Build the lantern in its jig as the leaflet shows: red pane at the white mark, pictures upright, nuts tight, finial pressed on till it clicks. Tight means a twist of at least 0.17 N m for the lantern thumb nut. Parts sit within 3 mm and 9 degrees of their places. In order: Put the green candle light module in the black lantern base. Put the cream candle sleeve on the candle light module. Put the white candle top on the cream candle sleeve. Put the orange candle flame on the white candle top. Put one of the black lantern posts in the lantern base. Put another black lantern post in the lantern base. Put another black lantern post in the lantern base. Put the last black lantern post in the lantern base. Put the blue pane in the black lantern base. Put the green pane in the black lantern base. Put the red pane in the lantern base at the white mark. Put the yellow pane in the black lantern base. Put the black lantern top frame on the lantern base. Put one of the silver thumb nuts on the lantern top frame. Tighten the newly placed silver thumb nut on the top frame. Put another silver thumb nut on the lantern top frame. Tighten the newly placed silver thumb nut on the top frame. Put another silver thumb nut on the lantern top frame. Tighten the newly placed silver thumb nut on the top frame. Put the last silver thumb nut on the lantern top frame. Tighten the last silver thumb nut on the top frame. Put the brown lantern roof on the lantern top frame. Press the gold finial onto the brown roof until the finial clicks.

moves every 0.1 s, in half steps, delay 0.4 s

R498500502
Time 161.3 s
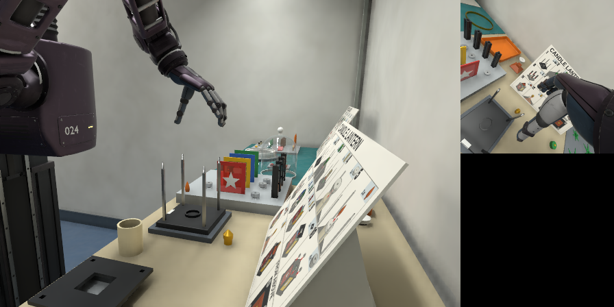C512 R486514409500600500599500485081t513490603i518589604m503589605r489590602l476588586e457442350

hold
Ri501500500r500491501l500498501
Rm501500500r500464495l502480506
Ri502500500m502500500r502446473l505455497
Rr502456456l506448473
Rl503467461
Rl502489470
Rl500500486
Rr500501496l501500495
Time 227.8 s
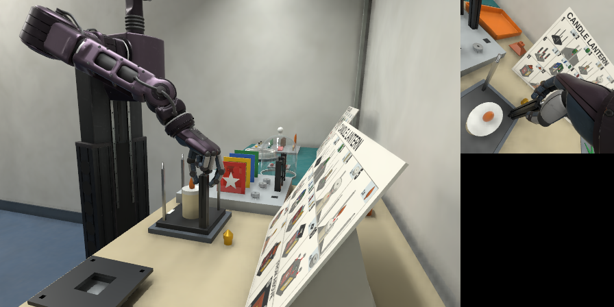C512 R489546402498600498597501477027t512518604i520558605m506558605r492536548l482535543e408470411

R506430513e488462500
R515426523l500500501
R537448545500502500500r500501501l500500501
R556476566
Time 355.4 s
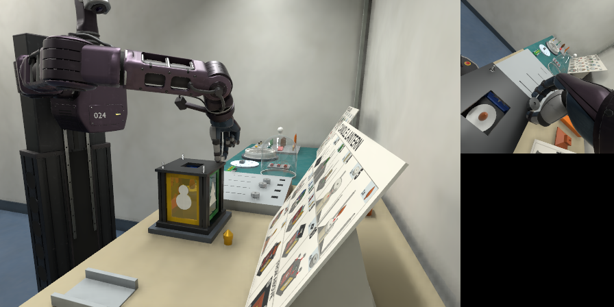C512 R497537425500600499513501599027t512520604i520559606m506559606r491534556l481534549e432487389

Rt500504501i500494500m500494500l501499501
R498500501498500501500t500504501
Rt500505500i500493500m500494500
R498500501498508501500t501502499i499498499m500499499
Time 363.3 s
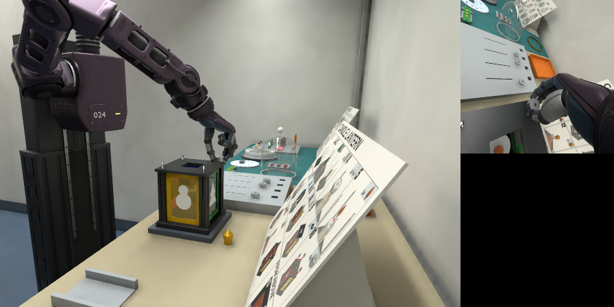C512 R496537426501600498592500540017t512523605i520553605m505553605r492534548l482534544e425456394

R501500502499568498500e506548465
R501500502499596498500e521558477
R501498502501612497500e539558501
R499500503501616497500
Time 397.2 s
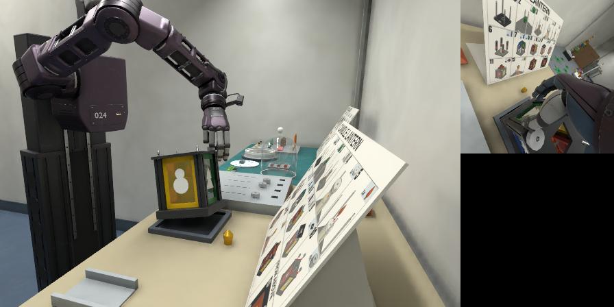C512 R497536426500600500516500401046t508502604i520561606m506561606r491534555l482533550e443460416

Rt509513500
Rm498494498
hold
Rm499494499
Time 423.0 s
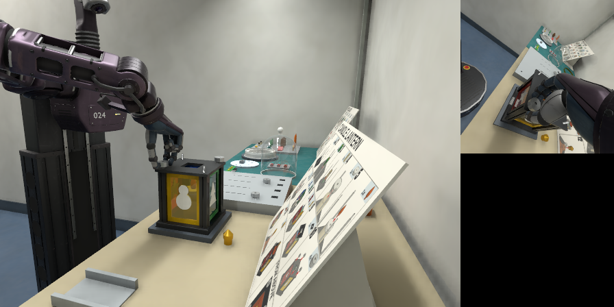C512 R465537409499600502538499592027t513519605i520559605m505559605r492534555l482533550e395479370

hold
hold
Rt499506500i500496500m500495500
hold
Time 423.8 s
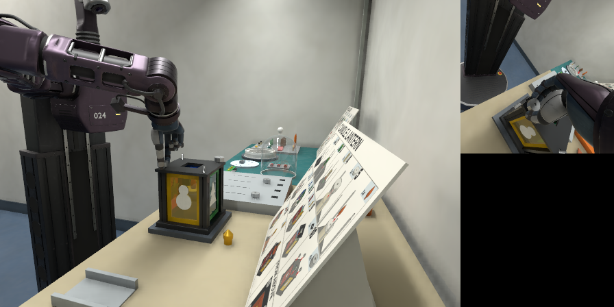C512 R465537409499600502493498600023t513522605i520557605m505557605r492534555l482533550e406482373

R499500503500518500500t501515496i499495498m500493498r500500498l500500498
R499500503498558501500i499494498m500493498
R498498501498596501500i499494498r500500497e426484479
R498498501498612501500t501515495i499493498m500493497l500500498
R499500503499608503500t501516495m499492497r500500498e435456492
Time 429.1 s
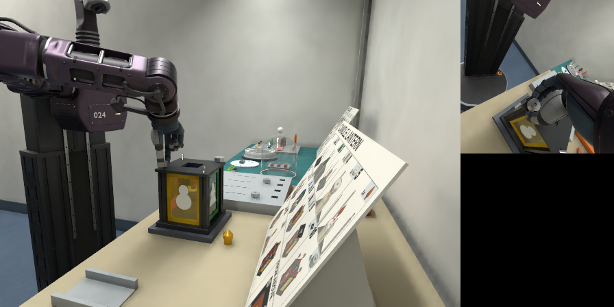C512 R465537409499600502494498600027t513519604i520559605m505559605r491534555l482533550e406484372

R499498503500528500500i499496500e476492492
R498500501498570501500t500504499i499499500m500497499
R497500499498602501500t501510498i499498499m500494499r500500498l500500498e422478479
R500500500498614501500t501514496i499494498m500492498l501500498
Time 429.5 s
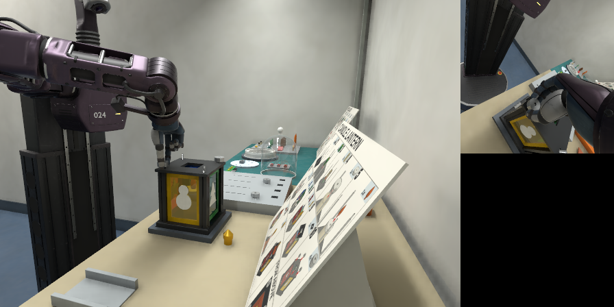C512 R465537409499600502494498600020t513522605i520556605m505555606r491534555l482533550e406484372

R501498502500606500500t502514496i499492497m500490496r500500497e439456495
R501498502500592500500l501501498
R501498502500578500500r500500498
R499498503501574502500t501513496r500500498l501500498e487470506
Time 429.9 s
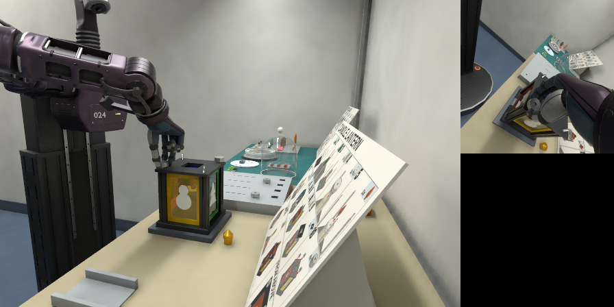C512 R465537409499600501542499591019t512524604i520556605m505555606r491534554l482533549e397482370

R498498504501574502500r500500498l500500498e490502499
R499498503499576503500e498524494
R501498502498586501500i499494499r500500498l500500498
R501498502498602501500
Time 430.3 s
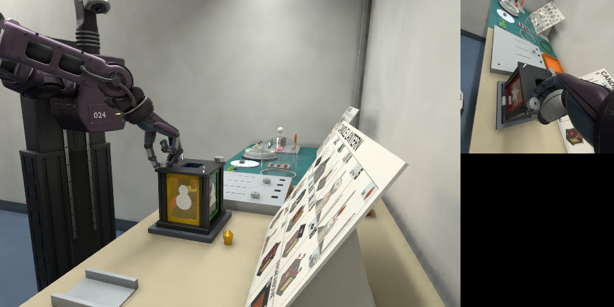C512 R465537409499600501587500549017t513524604i520555605m505554605r492534552l482533547e389472370

R501498502498612501500e566492514
R502498503498614501500r500501498l500501499e596458537
R502498503499616503500e611420564
R502498503499616503500e613400589
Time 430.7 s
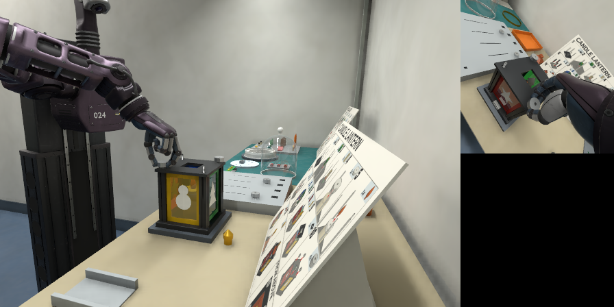C512 R465537409499600502600502495017t513524604i521555605m505554605r492534550l482533545e389474370

R501498502498616504500e606400610
R500498500496616505500e594410622
R500496500498592504500t503514496r500501499l500501499e564436601
R501496502498552501500
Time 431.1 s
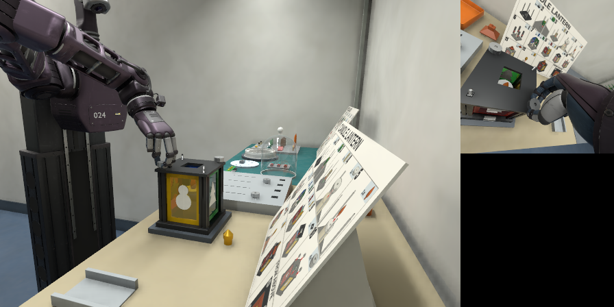C512 R465537409499600503568503426018t512524604i520554605m505554605r492534548l482534544e406467376

hold
hold
hold
R501498502500494500500t502511497i499496499m500494498r500501500e498492504
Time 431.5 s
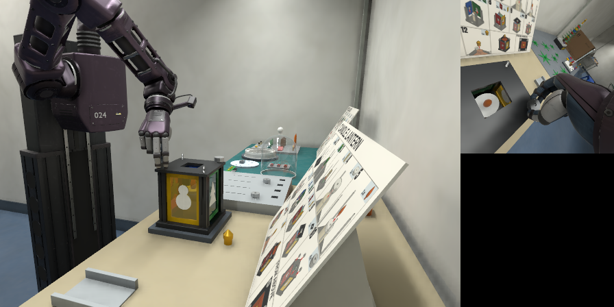C512 R465537409499600502505502400018t512523604i520554605m505554605r492535547l482535543e424450397

R500498500500484500500t501504499i500499499m500498499r500501500e492486505
R500498500500448500500t500499500i500501500m500501500r500499500
R499498503502412499500t500497500i500503500m500503500r500499500
R499498503502392499500i500504500m500504500e424524416
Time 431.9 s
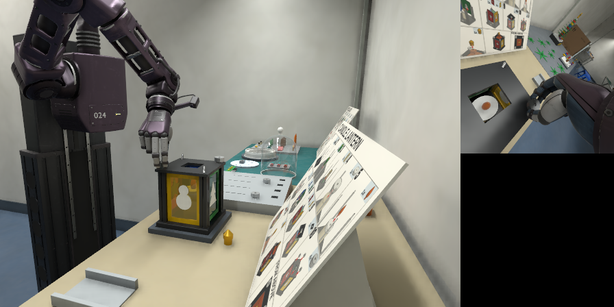C512 R465537409499600502502502400018t512523604i520554605m505553605r492535547l482535543e425449400

R498500504501386497500t499498500e404566386
R498500501502386496500t499500500m500502500r500500501l500500501e386596381
R498500501502388496500i500501500m500502500r500499505l501497503e381606399
R498500501501388497500t501500500l500499503e390600426
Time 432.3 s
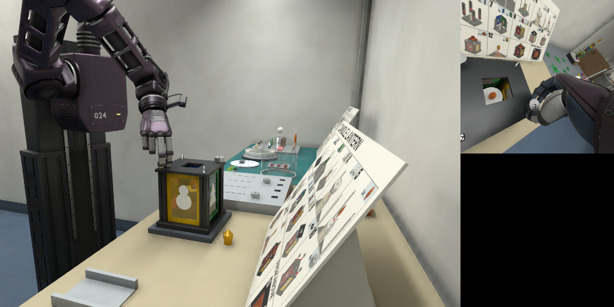C512 R465537409499600502543502410023t513520604i520555605m505556605r492535547l482535543e420447397

R498500501501390497500t501500500l501498503
R499500503502402496500i499501500l500500504
R502498503502416496500r500500502
R503500501502424499500e488514493
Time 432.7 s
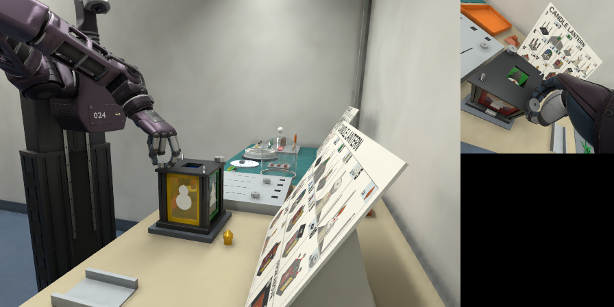C512 R465537409499600502594502467026t512520604i521558605m505559605r492534550l482533545e400462376

R503498501502424499500l500500501
R500500500502422499500r500500502l500500501
R501500502502418496500
R501500504502406496500
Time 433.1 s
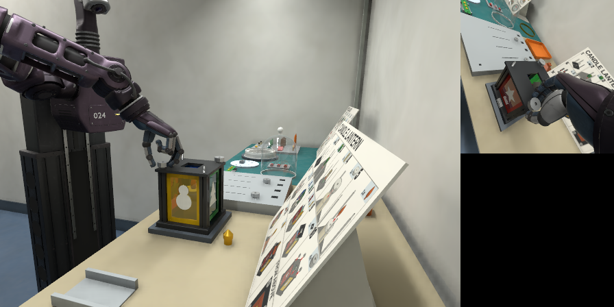C512 R465537409499600501595501531027t513520604i520559605m505559605r492534553l482533549e389469371

R501498504501392497500e559538507
R501498504501386497500
R501498504501396497500
R501500504502434499500e551506516
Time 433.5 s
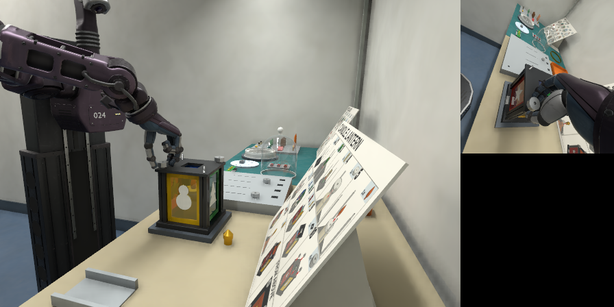C512 R465537409499600502566499575027t513520604i520559605m505559605r492534555l482533550e390477369

R499500503500472500500
hold
hold
Rt500501500m500499500
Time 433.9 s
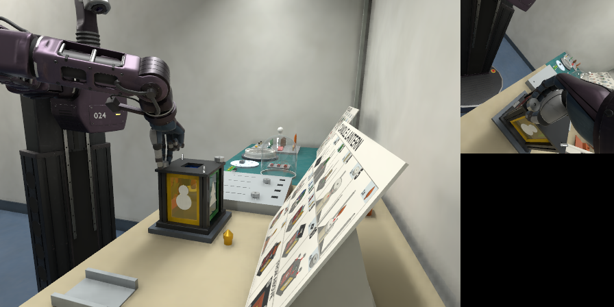C512 R465537409500600503499497600027t513520604i520559605m505559605r492534555l482533550e403484371

Rt500505500i500496500m500495500
hold
Rt500505500m500495500
Rt500499500i500496500m501500500
R499500503498528501500t500504499i500499500m500498499
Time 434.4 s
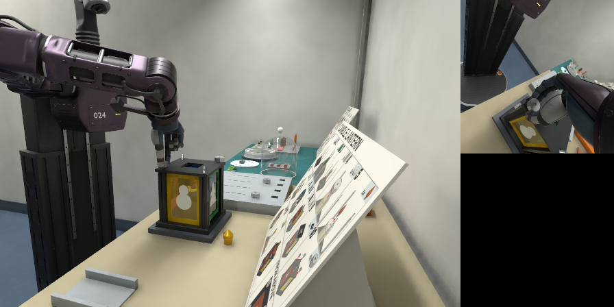C512 R465537409499600503494497600027t513520604i520559605m505559605r492534555l482533550e406483373

R498500501498572501500t501510497i500497499m500496498r500500498l501500498
R498500501498604501500t501514496i499496499m499494498e422480479
R498498501498614501500t502511497m500495498r500500497
R499498503499606503500t502511497i499494498m500494498l500500498
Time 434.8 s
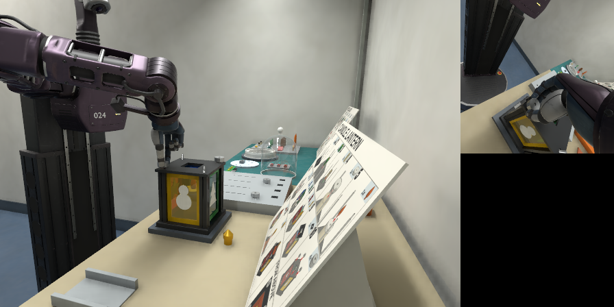C512 R465537409499600502494498600021t513523605i520556605m505555606r492534555l482533550e406483373

R499498503500590500500t503512497i499493498m500493498r500500498e458452501
R499498503500578500500t503513496r500500498l500500498
R498498504500574500500r500500498l500500498e488466508
R499498506501574502500r499500498e489504498
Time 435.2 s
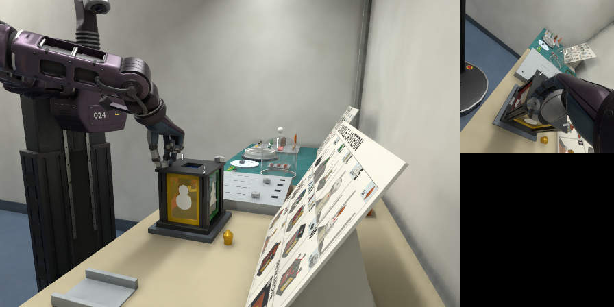C512 R465537409499600501552500586019t512525604i520556605m505555605r492534553l483533548e394479369

R499498503501576502500r499500498l500501498e496524493
R501500502499586503500
R501498502498602501500
R502498503498612501500r500501499l500501499e570496516
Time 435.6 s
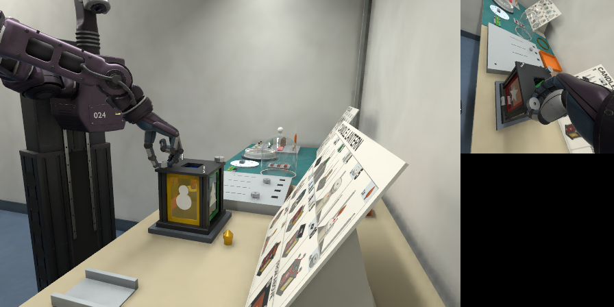C512 R465537409499600501590500544018t512524604i520556605m505555605r492534551l482533546e388471370

R504498502498614501500e596460537
R504498502499616503500e611420564
R504498502498614504500e613400589
R501498502496616505500r500501499l500500499e607400609
